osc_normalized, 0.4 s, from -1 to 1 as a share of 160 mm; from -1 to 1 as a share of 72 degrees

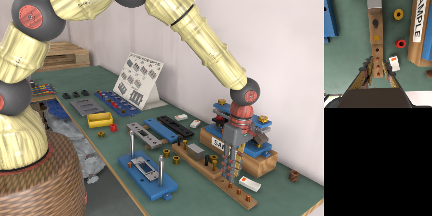R 672 -133 72, 0 0 -100, 96 29 0, 28. Base. Camera 248 -696 570, 28 88 -38, 96 -29 2

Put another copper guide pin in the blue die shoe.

[0.004, -0.014, -0.112, 0.000, 0.000, 0.000, 0.58, 0.000, 0.000, 0.000]
